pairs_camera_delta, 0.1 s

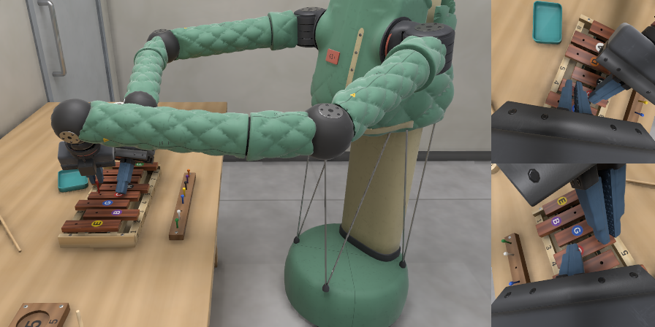R -298 61 1010, -15 96 -24, -97 -10 20, 0. L -354 33 995, -10 56 82, 98 -8 17, 7. Camera 567, 0 -89 -45

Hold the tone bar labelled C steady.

R: position x=+0 y=+3 z=+2 rotation rx=+0.4 ry=+0.1 rz=-0.1 grip=+1 | L: position x=+1 y=+1 z=+0 grip=-6
